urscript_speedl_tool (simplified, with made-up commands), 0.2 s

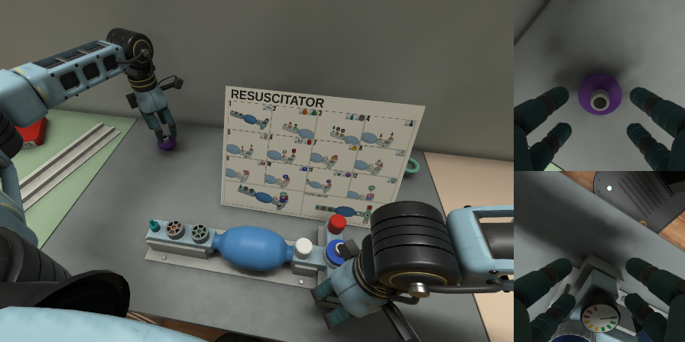R 146 452 96, -1 100 0, -93 -1 -36, 45, tips 19 -31 131, 19 30 131, -19 32 132, -19 -31 131. L -263 456 527, 0 100 0, 59 0 -81, 51, tips 19 34 131, 19 -34 131, -19 -34 131, -19 34 131. Base. Camera 528, 0 77 64, 100 0 0

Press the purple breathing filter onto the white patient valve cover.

right: speedl(in_tool([0.000, -0.002, -0.034, 0.00, 0.00, 0.00]), a=5)
right: rq_move(155)
right: set_thumb([0.000, 0.005, 0.001])
right: set_index([0.000, 0.000, 0.000])
right: set_middle([0.000, -0.017, -0.002])
right: set_ring([0.000, 0.000, 0.000])
left: speedl(in_tool([0.000, 0.000, 0.000, 0.00, 0.00, 0.00]), a=5)
left: rq_move(138)
left: set_thumb([0.000, 0.000, 0.000])
left: set_index([0.000, 0.000, 0.000])
left: set_middle([0.000, 0.000, 0.000])
left: set_ring([0.000, 0.000, 0.000])
set_base([0.000, 0.000, 0.00])
